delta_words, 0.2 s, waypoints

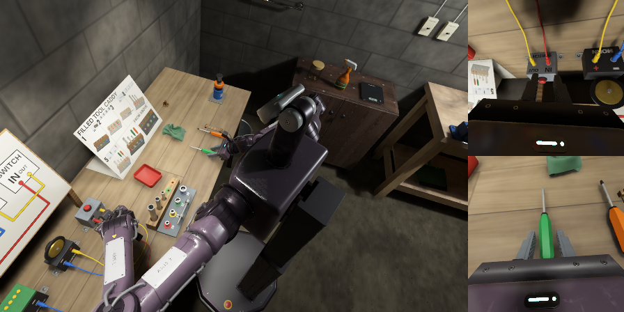R 18 1082 833, -73 64 21, 28 0 96, 37. L -357 962 383, -56 76 33, -51 -1 -86, 27. Base. Camera 1100, 10 79 60, 99 -13 0

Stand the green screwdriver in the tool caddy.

R down 1 L right 0 B500500500
